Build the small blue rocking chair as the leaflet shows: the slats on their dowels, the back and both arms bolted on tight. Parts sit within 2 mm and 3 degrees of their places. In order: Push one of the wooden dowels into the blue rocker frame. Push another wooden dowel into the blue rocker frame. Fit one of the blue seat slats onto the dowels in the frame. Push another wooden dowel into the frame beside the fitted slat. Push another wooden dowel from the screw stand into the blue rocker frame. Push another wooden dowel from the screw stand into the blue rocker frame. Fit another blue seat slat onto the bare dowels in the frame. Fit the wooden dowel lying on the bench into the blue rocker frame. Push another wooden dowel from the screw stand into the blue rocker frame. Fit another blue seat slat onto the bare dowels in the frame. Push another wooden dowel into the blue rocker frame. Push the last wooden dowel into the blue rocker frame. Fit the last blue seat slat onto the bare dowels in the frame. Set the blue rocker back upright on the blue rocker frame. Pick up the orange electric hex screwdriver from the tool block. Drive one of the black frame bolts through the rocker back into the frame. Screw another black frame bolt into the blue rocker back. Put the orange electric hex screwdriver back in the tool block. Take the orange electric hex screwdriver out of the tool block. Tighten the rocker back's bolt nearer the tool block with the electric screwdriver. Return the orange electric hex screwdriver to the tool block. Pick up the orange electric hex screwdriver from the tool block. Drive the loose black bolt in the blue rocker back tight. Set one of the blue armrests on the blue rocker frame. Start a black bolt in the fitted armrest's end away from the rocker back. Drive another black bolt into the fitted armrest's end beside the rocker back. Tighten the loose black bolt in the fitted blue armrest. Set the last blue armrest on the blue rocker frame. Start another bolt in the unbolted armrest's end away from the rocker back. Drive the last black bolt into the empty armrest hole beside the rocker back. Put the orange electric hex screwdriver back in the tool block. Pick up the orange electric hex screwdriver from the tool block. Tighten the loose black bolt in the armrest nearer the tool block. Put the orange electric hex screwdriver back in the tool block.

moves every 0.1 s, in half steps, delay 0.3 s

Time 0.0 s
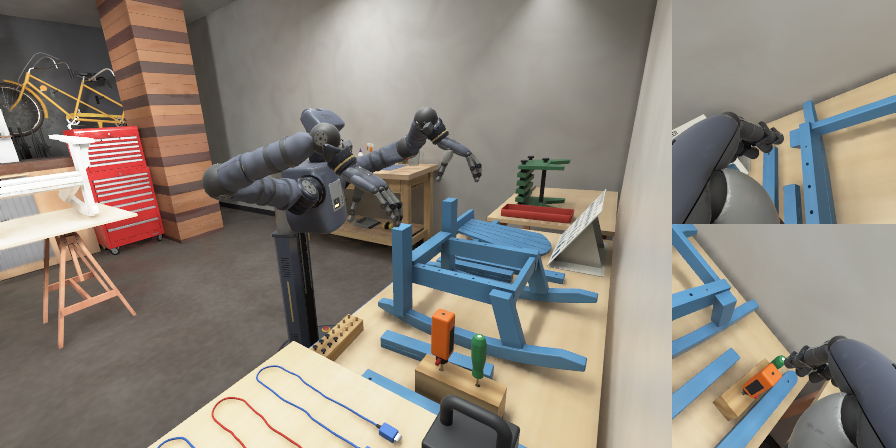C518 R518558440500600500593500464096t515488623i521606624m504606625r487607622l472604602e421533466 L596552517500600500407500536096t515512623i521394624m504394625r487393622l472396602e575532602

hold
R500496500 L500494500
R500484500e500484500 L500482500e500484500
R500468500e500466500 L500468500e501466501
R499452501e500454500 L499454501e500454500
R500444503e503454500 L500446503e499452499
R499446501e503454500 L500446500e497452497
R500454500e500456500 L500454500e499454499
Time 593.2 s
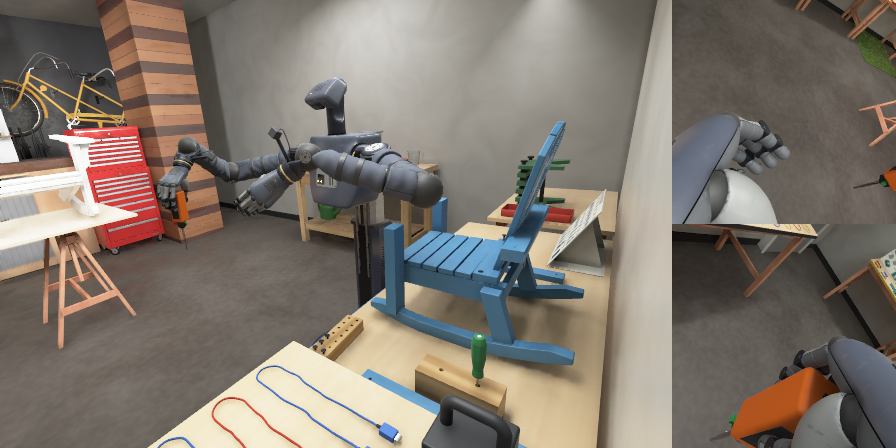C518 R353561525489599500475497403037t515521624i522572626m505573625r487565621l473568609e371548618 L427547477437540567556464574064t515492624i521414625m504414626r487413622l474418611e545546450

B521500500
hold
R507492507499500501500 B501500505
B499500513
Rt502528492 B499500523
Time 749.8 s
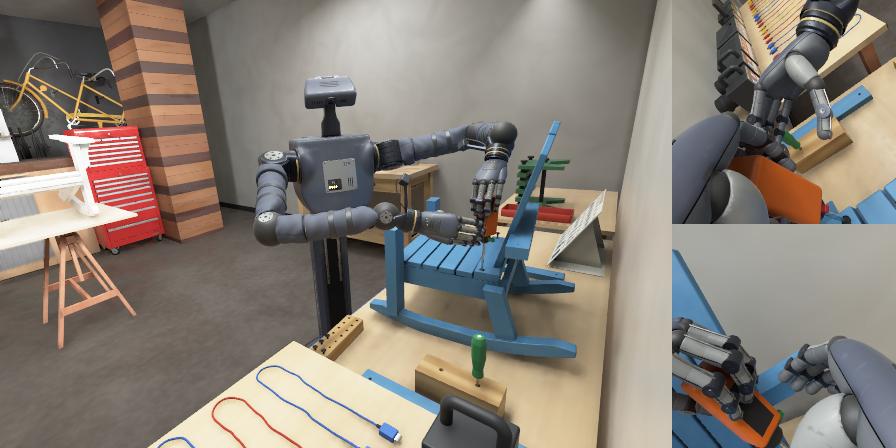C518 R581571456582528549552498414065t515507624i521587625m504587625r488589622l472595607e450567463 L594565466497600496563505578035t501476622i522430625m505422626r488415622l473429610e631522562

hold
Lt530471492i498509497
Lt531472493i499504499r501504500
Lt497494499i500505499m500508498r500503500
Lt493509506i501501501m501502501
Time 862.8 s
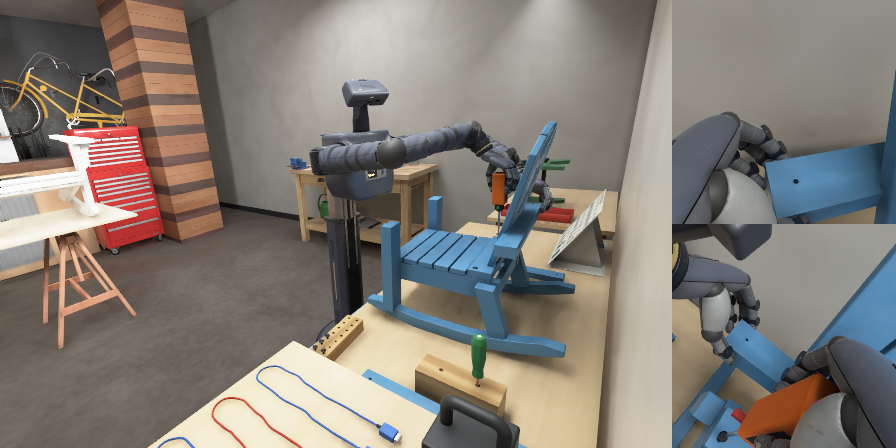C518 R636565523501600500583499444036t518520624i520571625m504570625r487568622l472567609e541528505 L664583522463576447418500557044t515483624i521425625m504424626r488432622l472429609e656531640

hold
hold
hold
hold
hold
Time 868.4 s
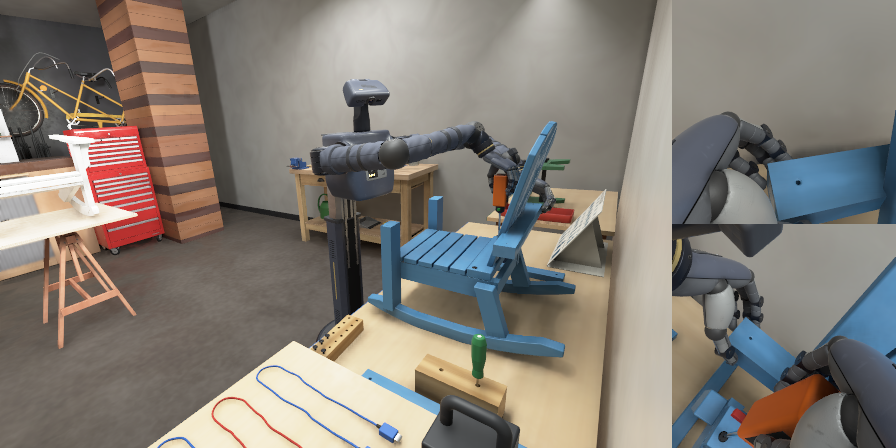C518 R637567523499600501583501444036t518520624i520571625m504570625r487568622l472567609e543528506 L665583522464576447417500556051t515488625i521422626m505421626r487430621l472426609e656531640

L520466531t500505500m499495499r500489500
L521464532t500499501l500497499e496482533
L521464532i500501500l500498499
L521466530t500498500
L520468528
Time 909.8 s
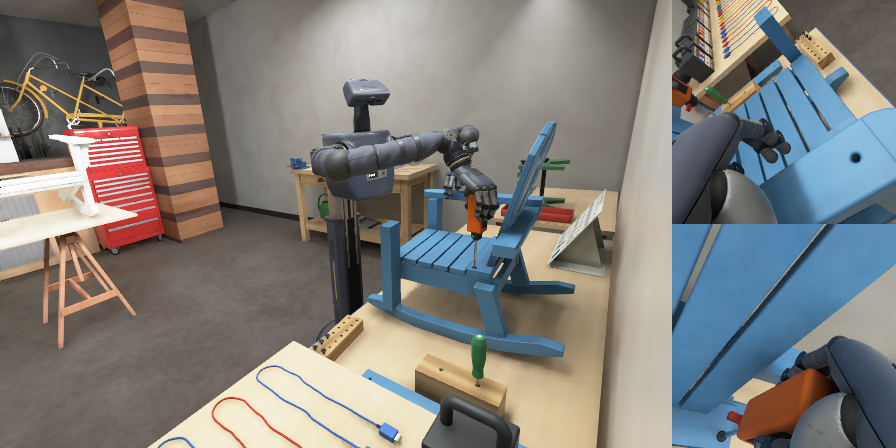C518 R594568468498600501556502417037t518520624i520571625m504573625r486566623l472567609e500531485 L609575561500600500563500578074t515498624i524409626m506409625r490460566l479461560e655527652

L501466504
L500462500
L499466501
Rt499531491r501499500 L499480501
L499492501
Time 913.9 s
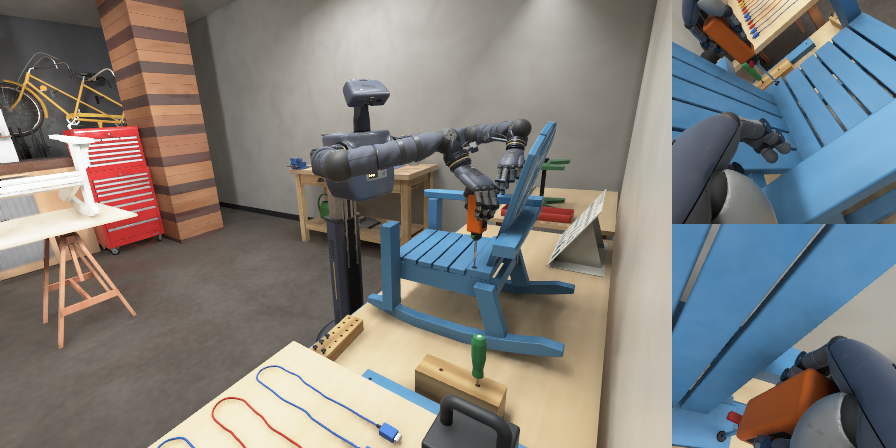C518 R594568468498600501556502417037t519520624i520571625m504573625r486566622l472567609e500531485 L645567537500600500563500577074t515498624i524409626m506409625r490460566l479461560e656527631

L482500516e500490520
L462502533e501492535
L451500541
L448500541
L448502541
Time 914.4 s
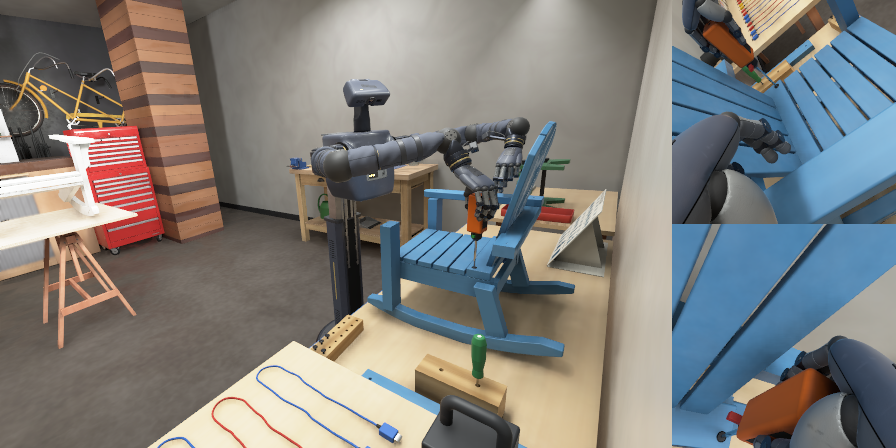C518 R594569468498600501556502417037t519520624i520571625m504573625r486566622l472567609e500531485 L641567539500600500563500577074t515498624i524409626m507409625r490460566l479461560e656526635

L448502541
L449502540
L448502541500498500500e496494535
L448502541
L449500543
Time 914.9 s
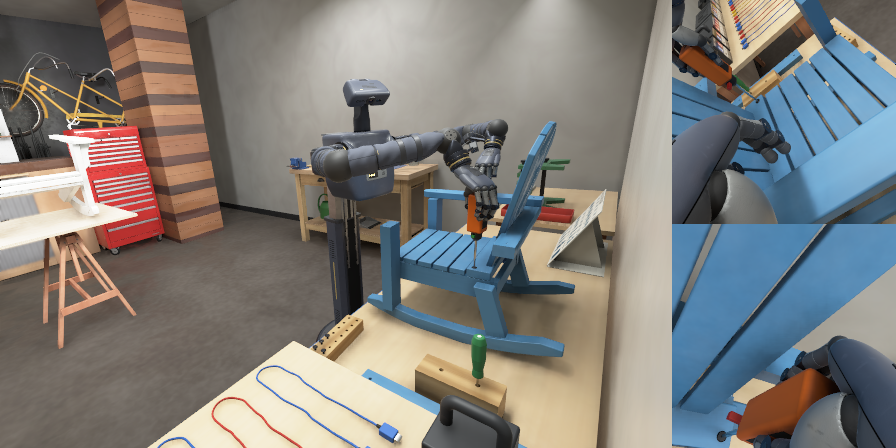C518 R594568468498600501556502417037t519520624i520571625m504573625r486566622l472567609e500531485 L628567550500600500563500577074t515498624i524409626m506409625r490460566l479461560e656526645

L448500541
L449504540
L460514531
L473524521
L487534510
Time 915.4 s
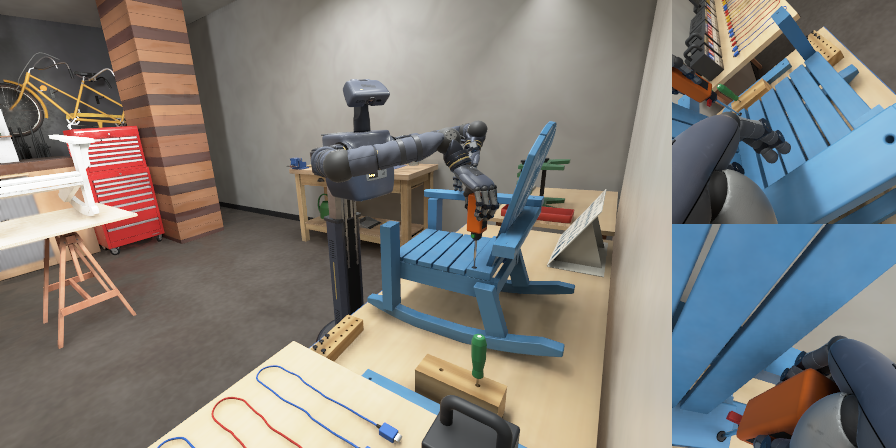C518 R594568468498600501556502417037t519520624i520571625m504573625r486566622l472567609e500531485 L614568561500600499563500578074t515498624i524409626m506409625r490460566l479461560e654526654

L496536501
L497524497
L494508494
Rt499530491 L493500493e501492490
L493498493e500490486
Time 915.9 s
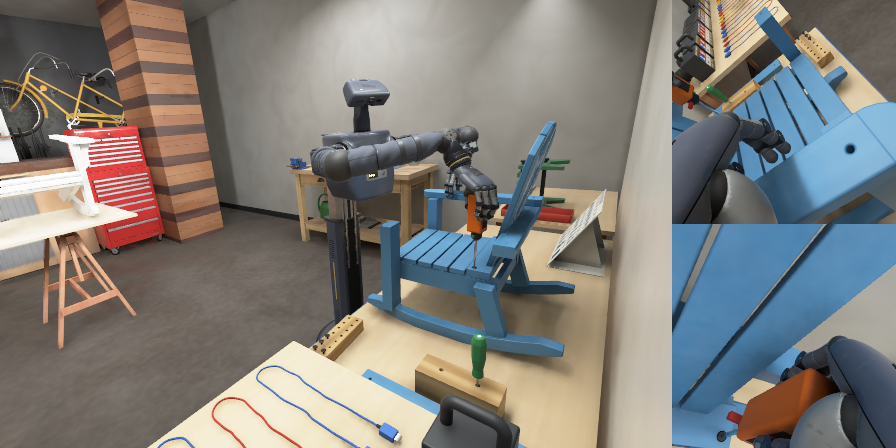C518 R594568468498600501556502417037t519520624i520571625m504573625r486566622l472567609e500531485 L610575563500600500563500578074t515498624i524409626m506409625r490460566l479461560e654529655

L493498493
L493500493
hold
hold
L503498506
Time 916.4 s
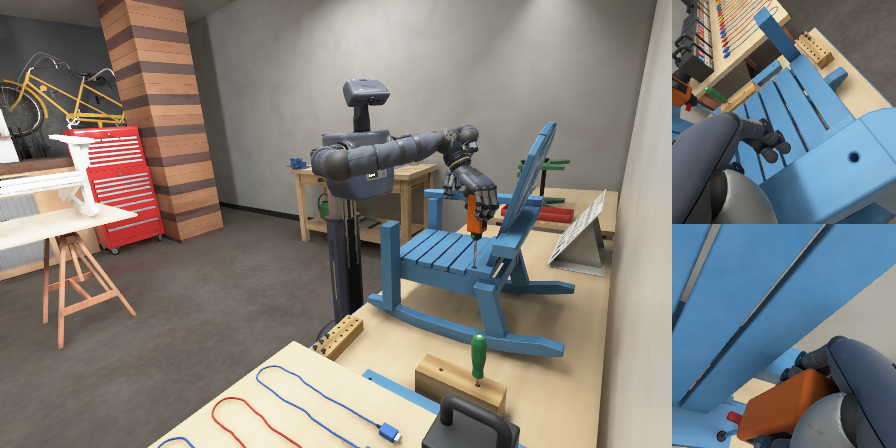C518 R594568468498600501556502417037t518520624i520571625m504573625r486566622l472567609e500531485 L608575561500600500563500578074t515498624i524409626m506409625r490460566l479461560e655527652

L507492510
L506478508
L501464504
L500462500
L500466500
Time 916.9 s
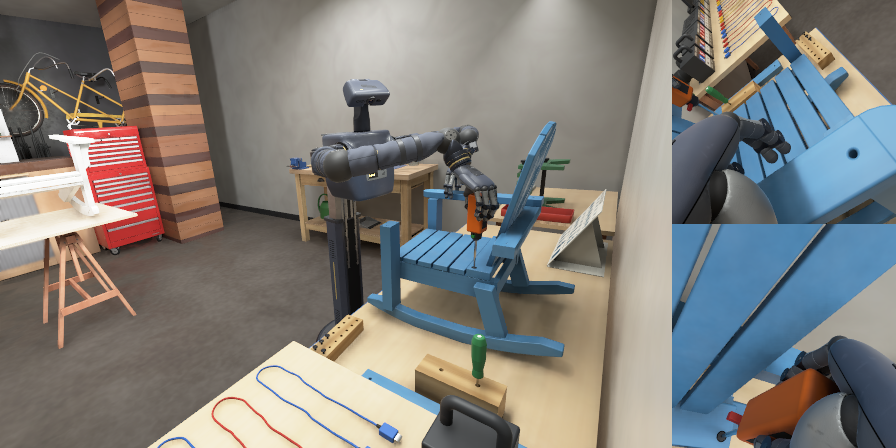C518 R594568468498600501556502417037t518520624i520571625m504573625r486566622l472567609e500531485 L609573562500600499563500578074t515498624i524409626m506409625r490460566l479461560e655527654

L499480501
L499492501
hold
hold
L517500486
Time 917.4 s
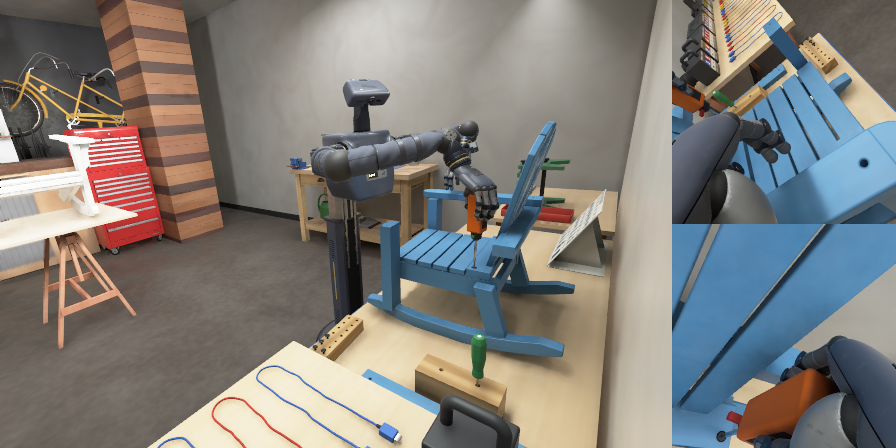C518 R594568468498600501556502417037t518520624i520571625m504573625r486566622l472567609e500531485 L609566562500600500563500578074t515498624i524409626m506409625r490460566l479461560e654525654

L537502472
L548502463e503496475
L552502462
L552500462
L552502462
L551500460
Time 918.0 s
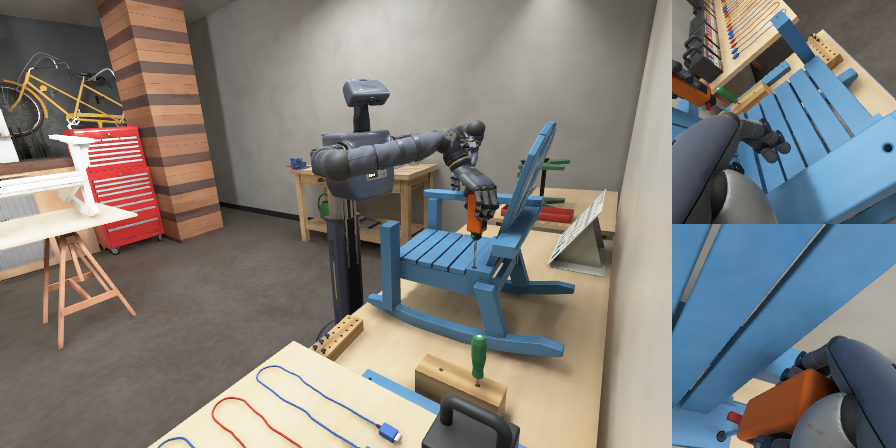C518 R594568468498600501556502417037t518520624i520571625m504573625r486566622l472567609e500531485 L617567556500600500563500578074t515498624i524409626m506409625r490460566l479461560e655525649

L551500460
L551502460
L551502460e500496463
L552500462
L548502463
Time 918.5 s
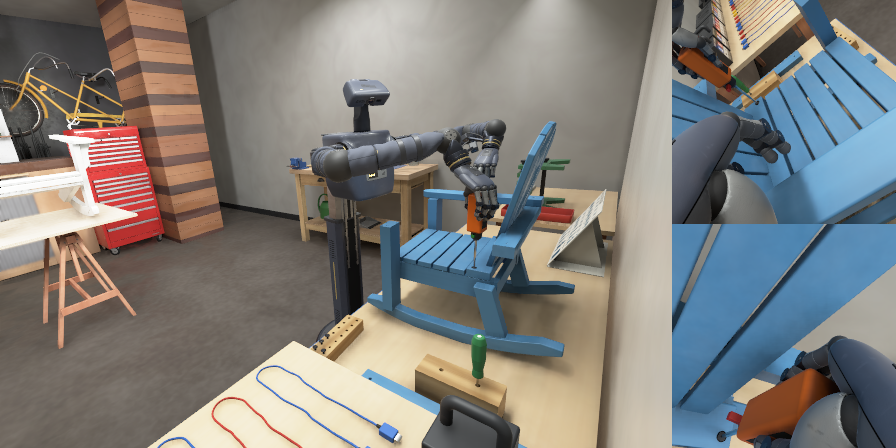C518 R594568468498600501556502417037t518520624i520571625m504573625r486566622l472567609e500531485 L631567546500600500563500578074t515498624i524409626m506409625r490460566l479461560e656527640

L537514472
L524526482
L513534493
L504534499
L501522504
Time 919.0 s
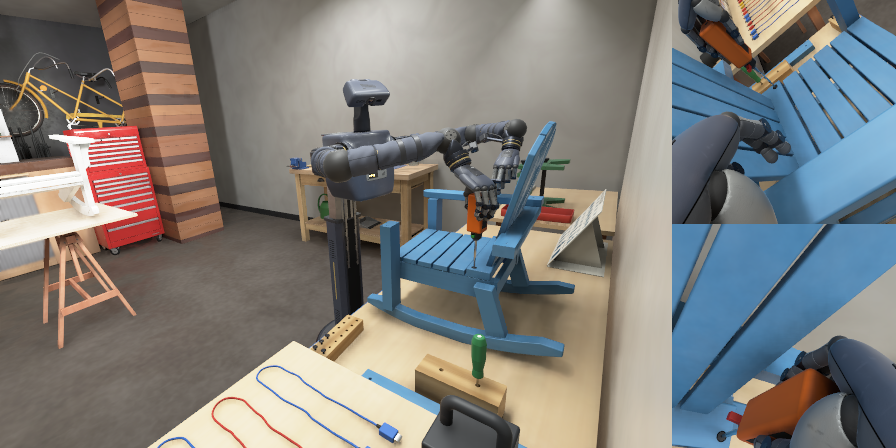C518 R594568468498600501556502417037t518520624i520571625m504573625r486566622l472567609e500531485 L643569536500600500563500578074t515498624i524409626m506409625r490460566l479461560e656528631

L504508507
L506500508
L504498507
L504498507
L504500507
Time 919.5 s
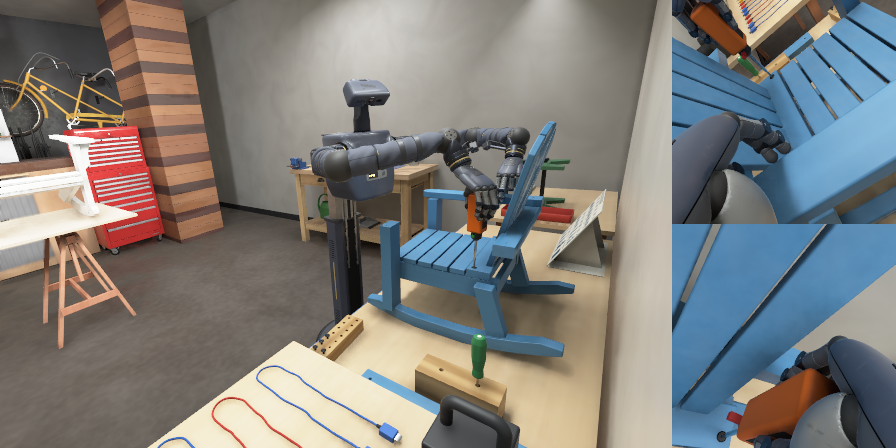C518 R594568468498600501556502417037t518520624i520571625m504573625r486566622l472567609e500531485 L645575536500600500563500578074t515498624i524409626m506409625r490460566l479461560e656530632

L503500506
hold
Rt500531490r501500501 L496496499
L493490493
L494476494e499484493
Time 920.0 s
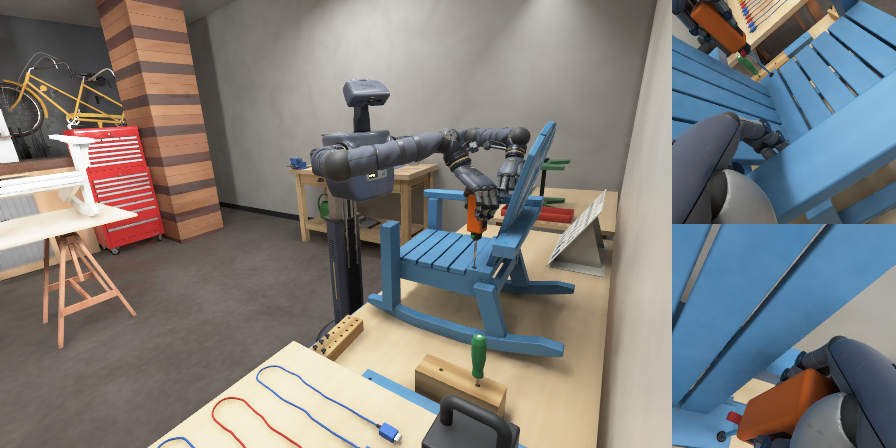C518 R594568468498600501556502417037t518520624i520571625m504573625r486566622l472567609e500531485 L646575538500600499563500578074t515498624i524409626m507409625r490460566l479461560e656530633

Ri499484496r500502500 L496464499e499480493
L499462501e499484496
L499468501e499488496
Rr500498500 L500480500e499490499
hold
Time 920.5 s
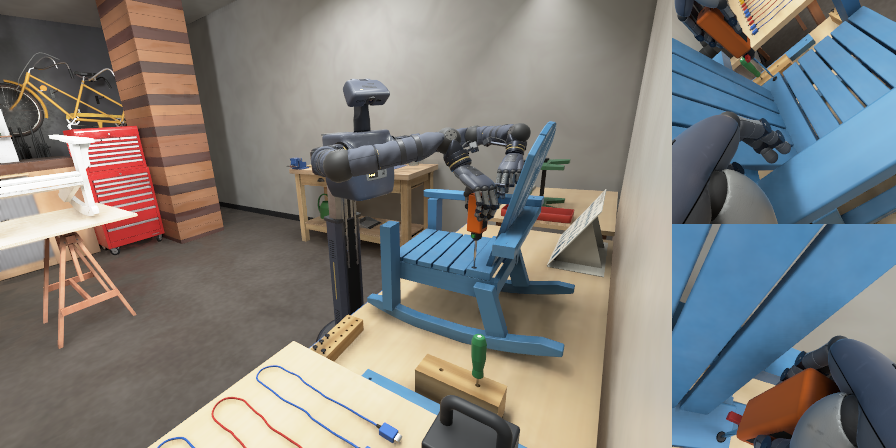C518 R594568468498600501556502417037t518520624i520571625m504573625r487567623l472567609e500531485 L645570537500600500563500578074t515498624i524409626m506409625r490460566l479461560e656527632

hold
R486480497r500502500
R469468494
R434482487e435492494
R405510482500498500500t499531490r501499500e404508494 L497498503
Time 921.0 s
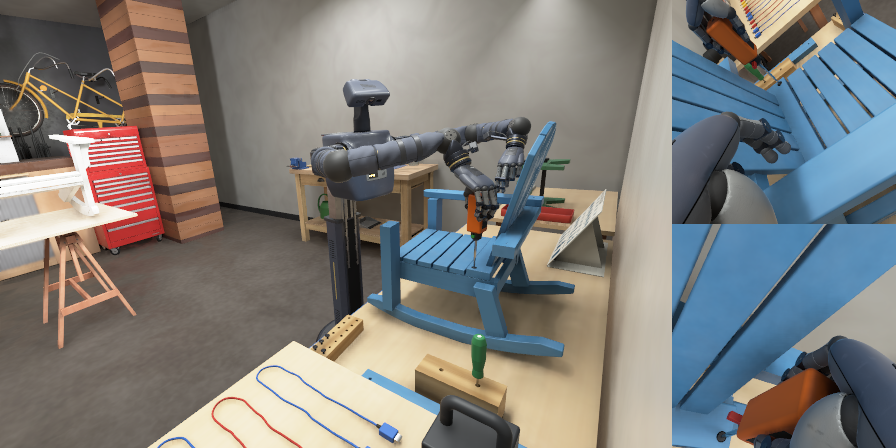C518 R594568468498600501556502417037t518520624i519571626m504573625r486566623l472567609e499530485 L645566537500600500563500578074t515498624i524409626m507409625r490460566l479461560e656526632

R390524478e390514500
R388524476501498499500e387514509
R390524478
R391522479
R392526480i501484496r500501500
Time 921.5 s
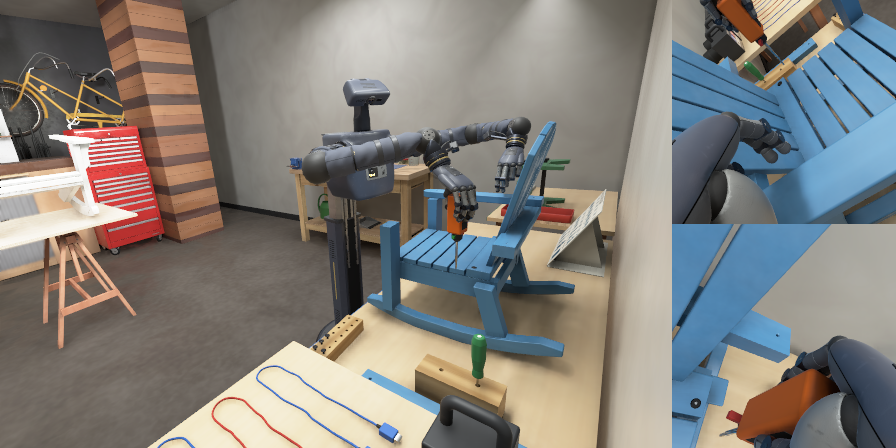C518 R572569463499600501557501418037t518520624i519571625m504573625r487567623l472567609e475532485 L645567537500600500563500578074t515498624i524409626m507409625r490460566l479461560e656526632

R392528478500498500500
R392530478
R394532479r500498499
R397536479
R397538479
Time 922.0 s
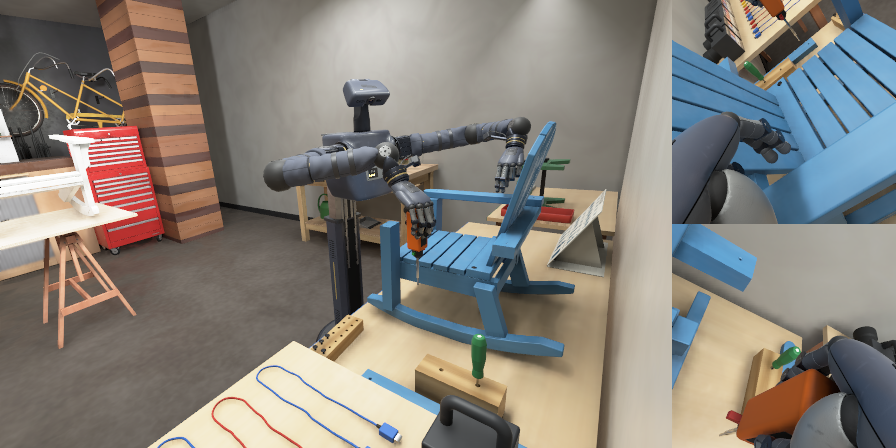C518 R544576457500600501558501419037t518520624i520571626m504573625r487568623l472567609e448536494 L645566537500600500563500578074t515498624i524409626m506409625r490460566l479461560e656526632

R397540479500498500500
R397542479
R398546480
R398546480
R400546479
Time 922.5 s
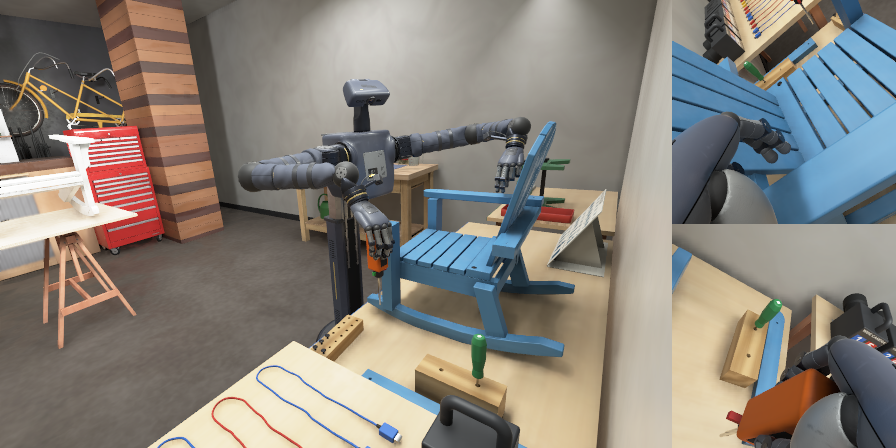C518 R516587451500600501559501419037t518520624i520571626m504573625r486567623l472567609e428536509 L645566537500600500563500578074t515498624i524409626m506409625r490460566l479461560e656526632

R400544479500498500500e468494541
R404544480e475498534
R414542482e480502525
R445544490t500530491r501498500e493502510
R476542496e501500499
